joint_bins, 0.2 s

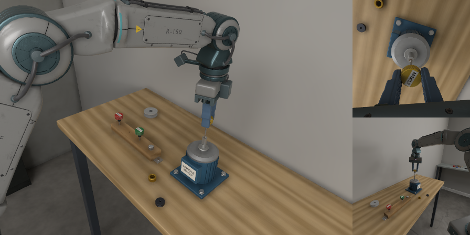R joints 61 25 -7 74 2 80 56, 286 -501 1071, -1 -3 -100, 84 -54 1, 28. Torso joints 429. Base. Camera -243 -315 1437, 82 -16 -55, -15 -99 5

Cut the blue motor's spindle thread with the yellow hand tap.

117 129 110 128 137 128 212 0 128 128 128 128
